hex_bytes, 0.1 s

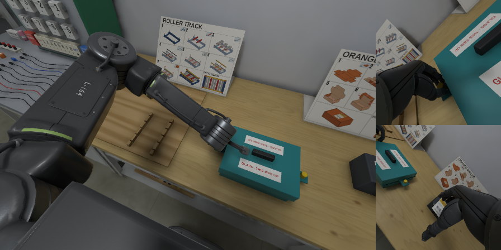R 506 342 41, 0 100 0, 14 0 99, 81, tips 13 -10 103, 18 89 104, 3 90 105, -11 90 102, -24 88 86. L 123 514 317, 0 100 -2, -39 -2 -92, 10, tips 13 -27 104, 21 -48 105, 6 -50 106, -9 -35 47, -18 -35 43. Base. Head 23 52. Camera 585, 0 79 61, 100 0 0

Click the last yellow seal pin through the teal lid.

8017FC7FF80080080000080080080080080080080080080080080080080080080080080081B800800800FFF800800800800800800800800800800800800800800800800800800800800
